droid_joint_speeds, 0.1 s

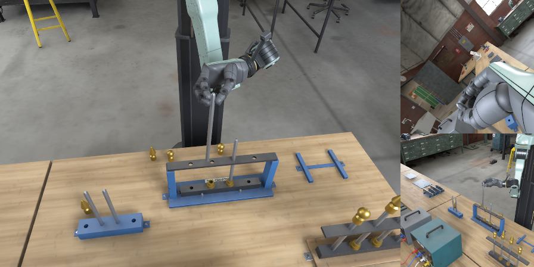R joints -40 13 126 -80 -88 126, 593 111 447, 99 -6 -11, -6 -100 0, 7, tips 19 42 149, 30 67 150, 8 69 150, -13 52 68. Torso joints 749. Camera 1143 149 881, -69 -9 -72, -13 99 1

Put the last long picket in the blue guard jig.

[-0.11, -0.10, 0.01, -0.08, -0.05, 0.11, 1.00, 0.000, 0.000, 0.000, 0.000, 0.000, 0.000, 0.000, 0.000, 0.000, 0.000, 0.000, 0.000, 0.000]
